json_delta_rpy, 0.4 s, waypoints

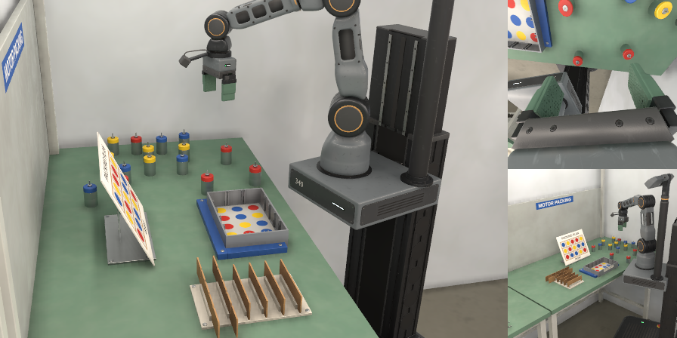R 330 -256 282, 0 0 -100, 0 -100 0, 94. Base. Camera 1177 1202 770, -51 -76 -40, -84 54 3

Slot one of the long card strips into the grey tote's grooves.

{"arm": {"position": {"x": 50.2, "y": 76.6, "z": -28.4}, "rotation": {"roll": -0.1, "pitch": 0.2, "yaw": 11.3}, "grip": 0.57}}
